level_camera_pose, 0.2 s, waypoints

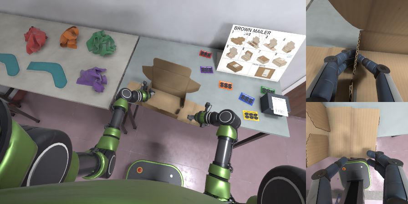R 249 806 303, -2 97 26, 96 9 -25, 46, tips 0 -32 146, 12 31 146, -12 31 146. L -24 831 527, 29 63 72, 93 0 -38, 0, tips 0 5 143, 12 -8 146, -12 -9 146. Base. Camera 1642, 0 89 46, 100 0 0
R562701326498597526596509475046t500500500i500500500m500500500 L494708382529563572593500462000t500500500i500500500m500500500 B500500500

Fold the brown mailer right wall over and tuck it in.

R568706321491594532594518473074t500483500i500517500m500517500 L494709381529563572593500462000t500480489i500521489m500520490
